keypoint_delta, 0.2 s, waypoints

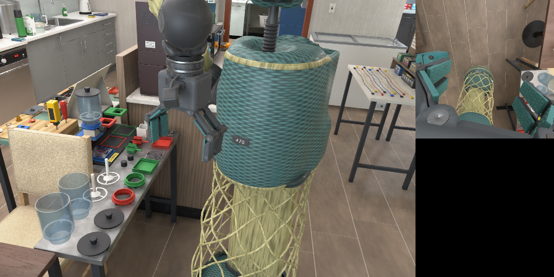R -31 314 562, 0 100 0, -85 0 52, 112. Base. Camera 952, 2 46 89, 100 -4 0

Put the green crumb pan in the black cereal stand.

R501500500499500500499500500 B500500430
